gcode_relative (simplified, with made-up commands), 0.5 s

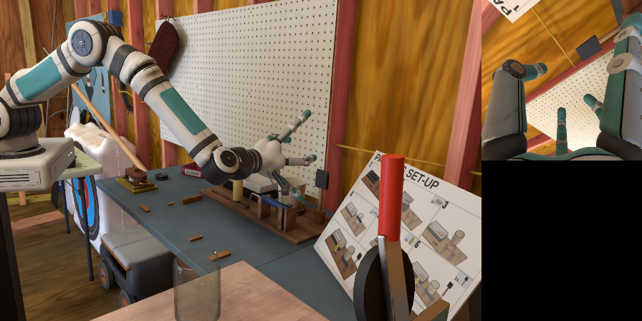R 811 -205 240, 89 45 -3, -45 89 0, 85, tips 0 -51 147, 111 -36 131, 29 41 147, -30 41 147, -113 -37 129. Base. Camera 462 -1102 480, 20 94 -26, 98 -21 2

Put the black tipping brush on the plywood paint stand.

M2
